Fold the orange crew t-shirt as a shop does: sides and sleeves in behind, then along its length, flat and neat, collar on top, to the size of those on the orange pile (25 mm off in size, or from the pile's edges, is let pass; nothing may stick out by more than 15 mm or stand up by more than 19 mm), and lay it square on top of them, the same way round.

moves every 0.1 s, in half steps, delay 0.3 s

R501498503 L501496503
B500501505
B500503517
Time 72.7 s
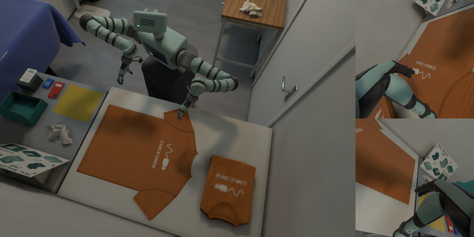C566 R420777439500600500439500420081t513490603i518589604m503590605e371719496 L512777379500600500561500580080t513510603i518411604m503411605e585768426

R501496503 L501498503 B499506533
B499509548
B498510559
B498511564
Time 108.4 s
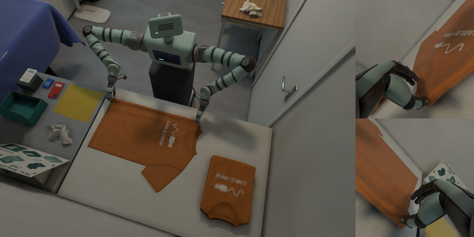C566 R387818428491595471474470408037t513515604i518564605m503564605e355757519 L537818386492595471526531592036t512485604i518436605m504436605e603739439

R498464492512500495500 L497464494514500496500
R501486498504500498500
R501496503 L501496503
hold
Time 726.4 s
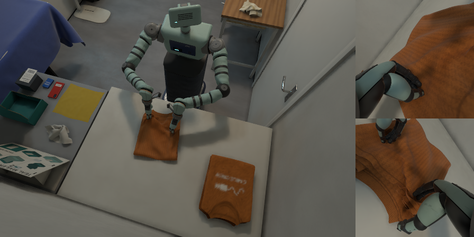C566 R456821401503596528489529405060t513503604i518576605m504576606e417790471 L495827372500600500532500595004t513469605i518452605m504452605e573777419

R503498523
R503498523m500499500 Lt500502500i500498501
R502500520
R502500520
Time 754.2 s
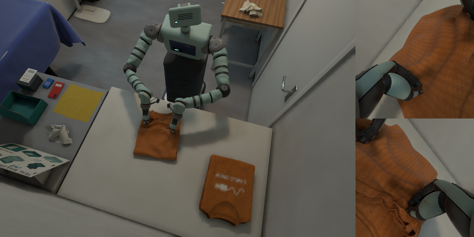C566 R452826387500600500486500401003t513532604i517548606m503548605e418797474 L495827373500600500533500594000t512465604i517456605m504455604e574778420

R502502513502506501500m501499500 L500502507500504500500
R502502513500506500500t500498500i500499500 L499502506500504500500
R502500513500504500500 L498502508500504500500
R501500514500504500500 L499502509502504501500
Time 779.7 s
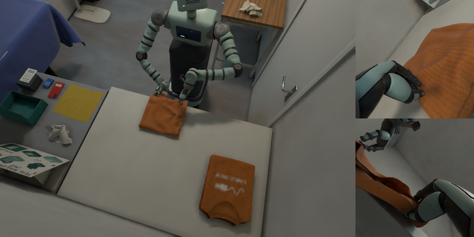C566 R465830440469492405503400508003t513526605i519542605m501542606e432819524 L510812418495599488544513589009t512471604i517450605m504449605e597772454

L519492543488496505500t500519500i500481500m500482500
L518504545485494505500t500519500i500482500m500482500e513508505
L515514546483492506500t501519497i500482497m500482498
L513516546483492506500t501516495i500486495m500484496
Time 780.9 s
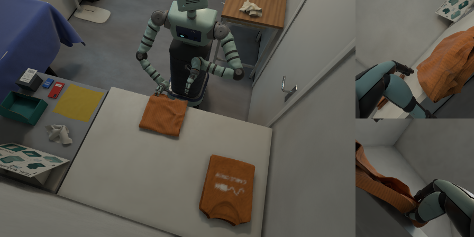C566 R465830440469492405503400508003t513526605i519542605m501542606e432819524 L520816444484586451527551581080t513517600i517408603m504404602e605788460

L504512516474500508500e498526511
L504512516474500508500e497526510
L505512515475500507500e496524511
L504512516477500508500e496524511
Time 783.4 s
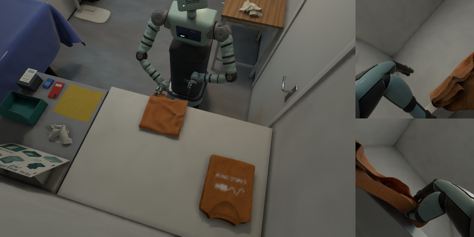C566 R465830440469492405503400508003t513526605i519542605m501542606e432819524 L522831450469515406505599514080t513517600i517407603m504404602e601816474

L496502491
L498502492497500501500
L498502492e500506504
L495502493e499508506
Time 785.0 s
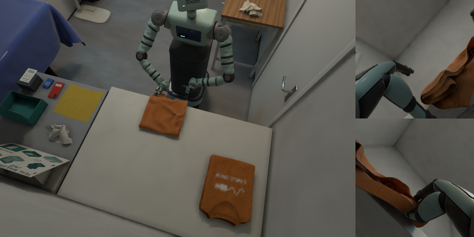C566 R465830440469492405503400508003t513526605i519542605m501542606e432819524 L519834441469509405503600508080t513517600i517408603m504404602e597818475

L496500491497500501500i501497498
L496498491497500501500i500496498
L496498491497500501500
L496498491497502501500
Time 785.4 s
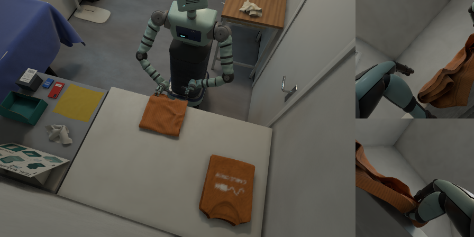C566 R465830440469492405503400508003t513526605i519542605m501542606e432819524 L518835439469507405502600507080t513517600i518408603m504404602e596818475

L498498492497500501500i500497498
L498498492497500501500i500497498
L496498491497500501500i500497498
L496496491497500501500i500497498
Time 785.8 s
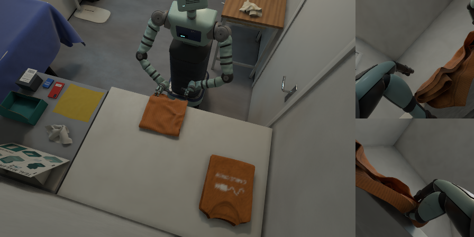C566 R465830440469492405503400508003t513526605i519542605m501542606e432819524 L517835437469505405501600504080t513517600i518408603m504404602e595818475

L496496491497500501500i500497498
L497498489496500502500i500497498
L498498492i500497498
L498498492497500501500i500497498
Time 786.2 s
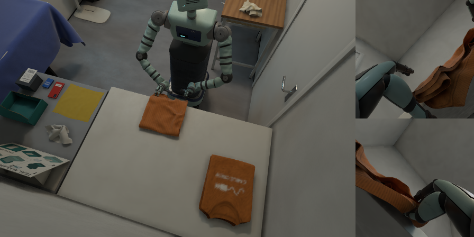C566 R465830440469492405503400508003t513526605i519542605m501542606e432819524 L516835435469502405501600502080t513517600i517408603m504404602e593818474

L496498491496500500500i500496498e494506506
L496498491e493506505
L498498492497500501500
L497498489
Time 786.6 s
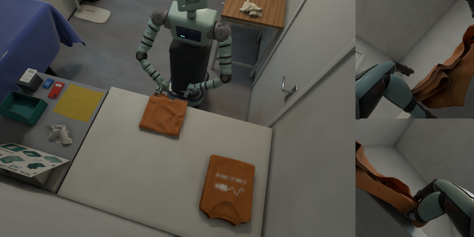C566 R465830440469492405503400508003t513526605i519542605m501542606e432819524 L515835432469499405500600500080t513517600i517409603m504404602e592819474

L496496491497500501500
L496496491496500502500
L496498491
L498498492497500501500
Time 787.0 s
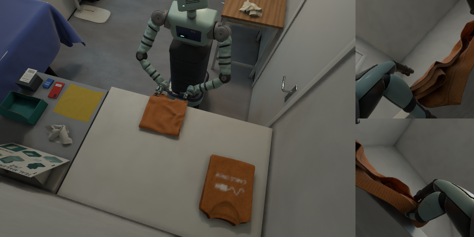C566 R465830440469492405503400508003t513526605i519542605m501542606e432819524 L515835430469497405499600498080t513517600i517408603m504404602e591819475

L498498492496500500500
L497498489
L496498491497500501500
L498498492
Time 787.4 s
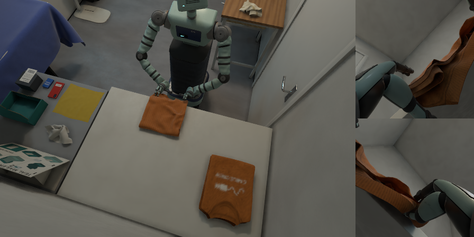C566 R465830440469492405503400508003t513526605i519542605m501542606e432819524 L514835428469494405498600495080t513517600i517408603m504404602e589820475

L499498495499500502500
hold
hold
L500496500496500500500t500499501i501501500m500502501
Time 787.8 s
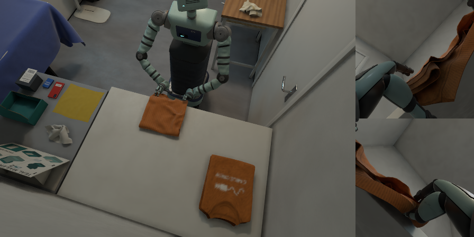C566 R465830440469492405503400508003t513526605i519542605m501542606e432819524 L513835425469492405498600493080t513517600i517408603m504404602e587820475

L501496498493500500500t500495503i500508503m500505503
L500496500
Lt500494503i500506501m500505502
Lt500494502i500503500m500506501
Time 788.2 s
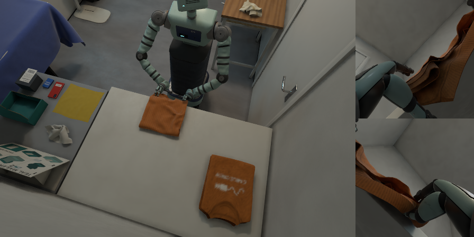C566 R465830440469492405503400508003t513526605i519542605m501542606e432819524 L513835425469490406497600491080t513517600i518409604m504405603e586820475

Lt500495502
Lt500496501m500505500
Lt500496501m500505500
L500496500t499493500m500505500
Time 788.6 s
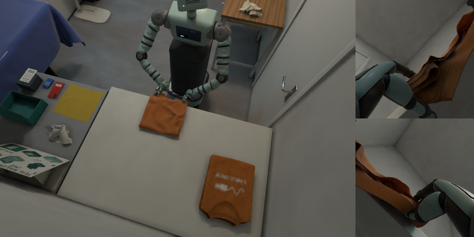C566 R465830440469492405503400508003t513526605i519542605m501542606e432819524 L513835425469489406497599490080t513510604i517420607m504412605e585820475

Li501494498m500505500
L500496500t500495500i501492498m500505500
L500496500t500495500m500505500
Lt500494500m500505500
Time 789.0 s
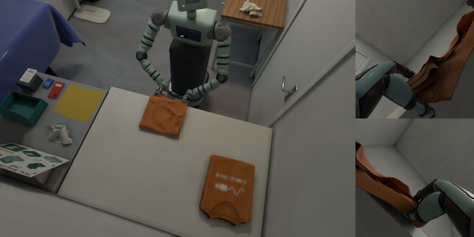C566 R465830440469492405503400508003t513526605i519542605m501542606e432819524 L513835425469489406497599490071t513503605i517421607m504418605e585820475

Li500498499m500505500
Lt500495500m500505500
Lt500495500m500505500
Lt500495500m500505500
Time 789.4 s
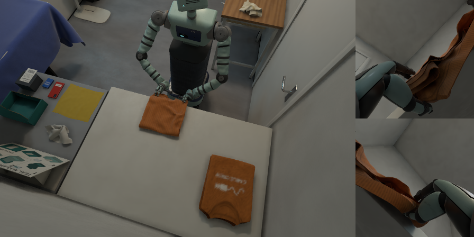C566 R465830440469492405503400508003t513526605i519542605m501542606e432819524 L513835424469489406497599490066t513497604i518413605m504424605e585820475

Lt500495500m500505500
Lt500496500m500505500
L501494503t500496500m500505500
Lt500496500m500505500
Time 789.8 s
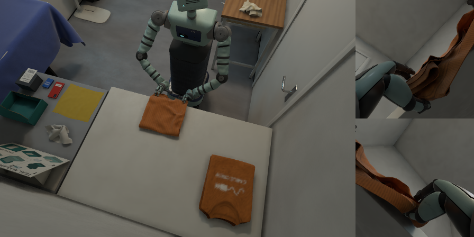C566 R465830440469492405503400508003t513526605i519542605m501542606e432819524 L513835424469489406497599490057t513492604i518413605m504430605e585820475

L500494500m500505500
L500496500t500497500m500505500
Lt500497500m500505500
Lm500505500
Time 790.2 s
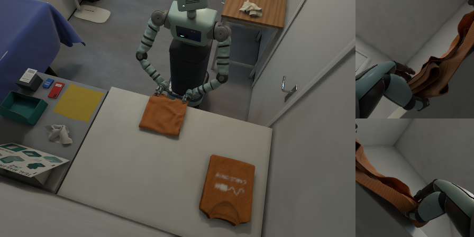C566 R465830440469492405503400508003t513526605i519542605m501542606e432819524 L513834425469489406497599490050t513487604i518413605m504435605e586820475

Lt500497500m500506500
L500494500m500506499
L500492500t500497500m500507499
Lm500507499
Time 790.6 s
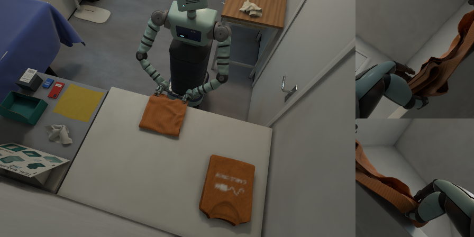C566 R465830440469492405503400508003t513526605i519542605m501542606e432819524 L513834425469489406497599490046t513485604i518413605m504439606e586820475

Lt500497500
Lm500507499
Lt500497500m500502499
Lt500497500
hold
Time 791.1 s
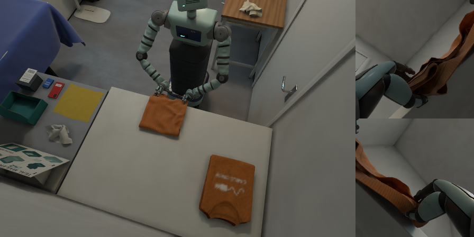C566 R465830440469492405503400508003t513526605i519542605m501542606e432819524 L513833424469489406497599490040t513482605i518413605m504444606e586820475

Lt500497500
Lt499497500m500502499
Lt499497500
Lt500497500
Lt500496500m500502499
hold
Lt500495499i500507502m500504499
L500494500t501485495i499514502m500508497
Lt502477491i499520502m500511496
Lt502476490
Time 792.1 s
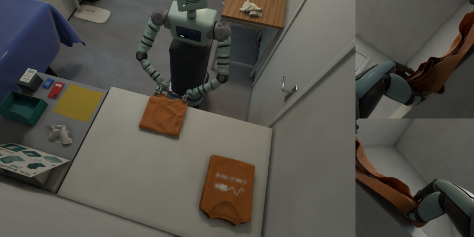C566 R465830440469492405503400508003t513526605i519542605m501542606e432819524 L513834424469489406497599490036t513477605i518413605m504442606e586820475

Li500509500
R499498502 L501492503m500510497
L501490503t503471489i500507498m501516496
L501490503i500507498
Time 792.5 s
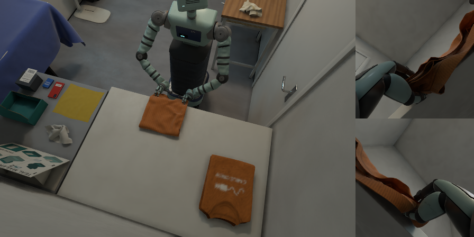C566 R465830440469492405503400508003t513526605i519542605m501542606e432819524 L513834424469490406497599490026t513476605i517429607m503444605e586820475

L501488503t503469489m501516496
Lt503467488i500503499m500516495
Li500502499
Lt503464486i500503499m500516494
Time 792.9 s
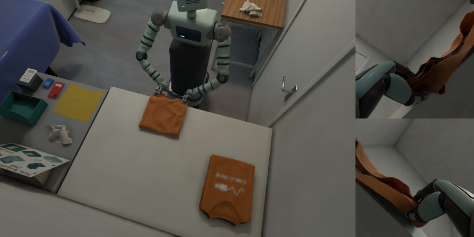C566 R465830440469492405503400508003t513526605i519542605m501542606e432819524 L513833424469490406497599490021t513477605i517439605m504446606e587820474

Lt503463486m500516494
hold
L498492499t503462486i500502500m500517494
Lt503462485i500502499m500518493
Lt503461485i500502499m500518493
Lt503460484i500502499m501518492
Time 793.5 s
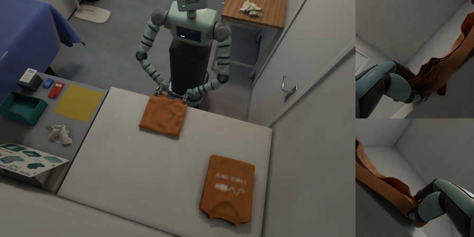C566 R465830440469492405503400508003t513526605i519542605m501542606e432819524 L513833425469489406497599490019t513478607i517444604m504449607e587819474

Lt504459485
Lt504458485i500502500m505519493
hold
Lt504457485i500502500m504520492
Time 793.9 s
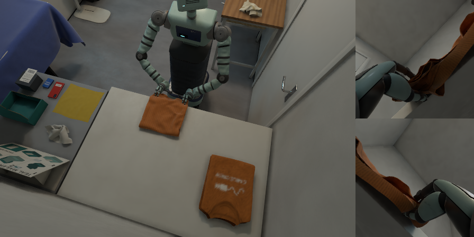C566 R465830440469492405503400508003t513526605i519542605m501542606e432819524 L513833425469489406497599490017t512478607i517446603m499450608e587819474

Lt503457484m502521491
Li500502499
Lt503457484i500503499m502521491
Li500507498
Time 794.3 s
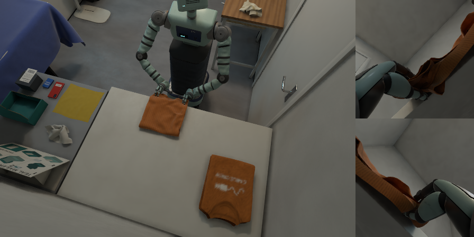C566 R465830440469492405503400508003t513526605i519542605m501542606e432819524 L513833425469489406497599490016t514477608i517448603m503450609e587819474

hold
hold
hold
hold
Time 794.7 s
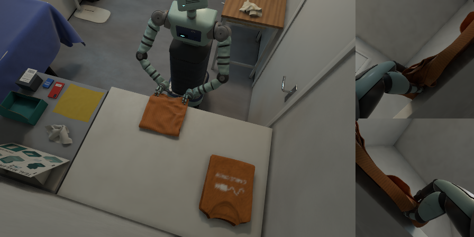C566 R465830440469492405503400508003t513526605i519542605m501542606e432819524 L513832425469488406497599489003t513462605i517444604m500449610e587819474

hold
R500500500501500498500t502526490i497485493m503492495 L500504500505500499500t502475489i500506499m504520491
R500504500t500506499i499504501m501508501 L500508500508500498500t500497499i500493502m502501498
R499502502501500498500t499475501i500533502m499536502 L502506501507500500500t499532501i501473500m501472497
R500500500t499457496i501548497m500550497 L502504501t499549497i501463496m501458492
R502498501504502498500t500457494i499544494m501542495 L500502500505500499500t500556493i501470495m503461491
R502500504505500499500t500474493i499527492m502522494 L499502497506500497500t500548487m502478493
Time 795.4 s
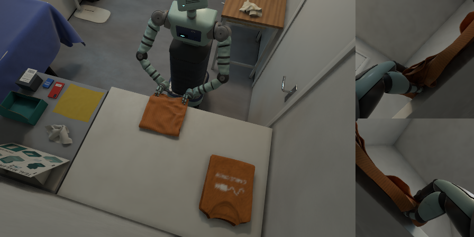C566 R465831440469492405503400507004t514527605i519544606m504544606e432819524 L513832424469491405498600491004t514462605i517442605m501447611e587819474

R501500503503500499500t500491496m501509496e499496495 Lt500519493i500495498
R501500503i499503498m500504498 L502500504t501503498
R501502503 Lt500496502
R501502503 L501500503t500496502
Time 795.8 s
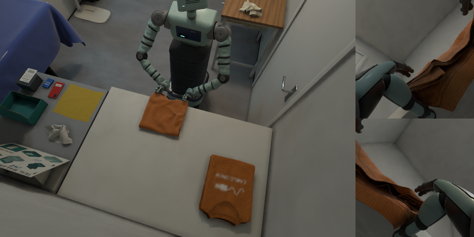C566 R465832440468495405501400505081t513488602i519589604m503590605e432820525 L513833424469494405498600495080t513509603i518408602m503408603e588819474

R501502503 L499500502
R499502502 L499500502
R499502502 L502500501t499500500
R501502503 L502502501
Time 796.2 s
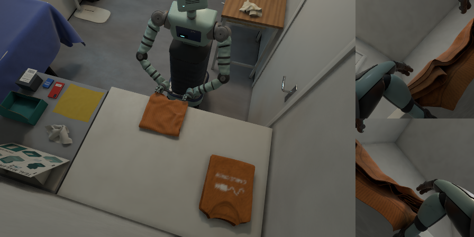C566 R465833441468495405501400505081t513484600i517595601m504596602e432820524 L513834424469495405499600495080t514518600i518405601m503404602e588819474

R502500501
R502500501 L501500503502500501500
R499502502 L501500503
R499502502 L499500502
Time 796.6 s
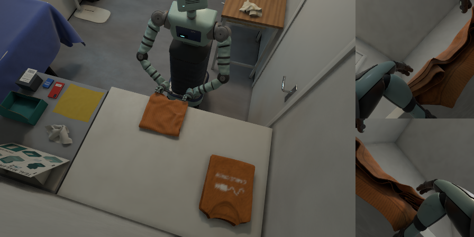C566 R465834441468495405501400505081t513484600i517595601m504596602e433820525 L513835424469495405499600495080t513517600i518405601m503404602e588819474

R501502503 L499500502
R501502503 L501500503
R501500505503500499500 L503498506501500498500
R503498511505500499500 L505496512504500498500
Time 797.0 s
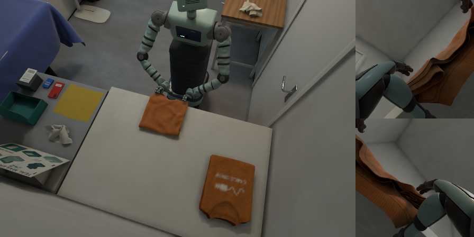C566 R465835441468495405501400505081t513484600i517595601m504596602e433821525 L513836424469496405498600496080t512517600i518405601m503404602e587820475

R504496516505500499500 L506496517505500499500
R508496523504500498500 L506496522504500500500
R509496528504500498500 L507496527505500499500
R510496531505500499500 L510496531506500497500
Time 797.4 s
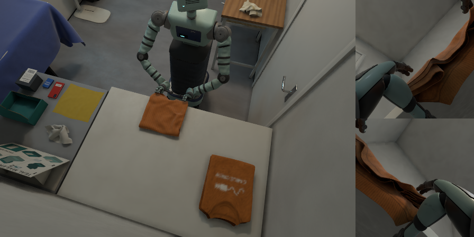C566 R465836442468497405501400502081t513484600i517595601m504596602e433821525 L513836425469498405499600498080t512517600i518405601m503404602e588820475

R511494536508500498500 L512494535508500498500
R512492539511500497500e481494512 L513492537511500497500
R512488539512500495500 L512488539512500495500
R512486535512500495500 L511486536509500496500e521492500
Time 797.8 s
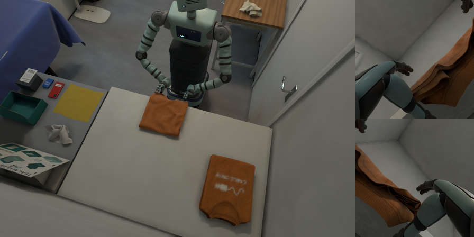C566 R467836446468501405499400499081t513484600i517595601m504596602e430822529 L515836430469502405500600502080t512517600i518405601m503404602e593820476

R510486531511500497500 L510488531509500496500e515492497
R508488523511498497500 L508488523511500497500
R504492514 L505492512
L501494505
